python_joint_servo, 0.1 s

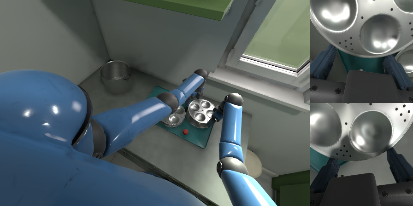R joints -14 34 68 3 -100 -53, 620 -69 90, 2 5 -100, 92 -38 0, 94. L joints -9 52 34 3 -87 -104, 692 107 92, -2 -5 -100, -92 38 0, 94. Torso joints 681. Base. Camera 92 39 817, 50 31 -81, 53 -85 0
right.servo_j([-0.247, 0.594, 1.180, 0.048, -1.739, -0.924])
right.gripper.move(0.094)
left.servo_j([-0.156, 0.915, 0.587, 0.056, -1.514, -1.809])
left.gripper.move(0.094)
torso.move(0.681)
base.move(0.000, 0.000, 0.000)

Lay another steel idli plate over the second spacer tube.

right.servo_j([-0.249, 0.592, 1.168, 0.058, -1.717, -0.924])
left.servo_j([-0.159, 0.917, 0.567, 0.068, -1.497, -1.808])
torso.move(0.706)
